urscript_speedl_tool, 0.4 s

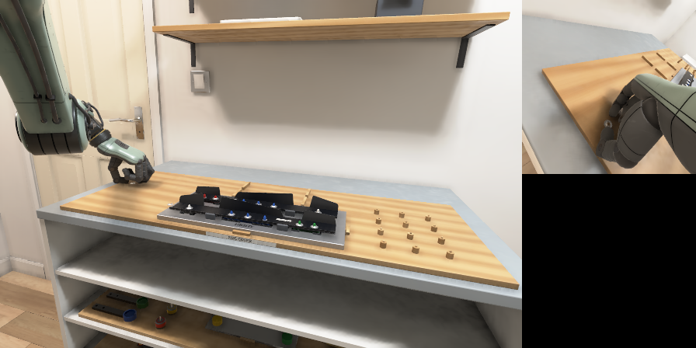R -408 303 914, -3 99 12, 98 1 17, 11, tips 22 35 128, 23 78 130, 8 53 89, -13 48 80. Base. Camera 312, 1 27 96, 100 -3 0

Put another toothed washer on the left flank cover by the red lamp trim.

speedl(in_tool([0.000, 0.000, 0.000, 0.00, 0.00, 0.00]), a=5)
rq_move(247)
set_thumb([0.000, 0.009, 0.001])
set_index([0.003, -0.013, 0.000])
set_middle([0.000, 0.000, 0.000])
set_ring([0.000, 0.000, 0.000])
set_base([0.000, 0.000, 0.000])
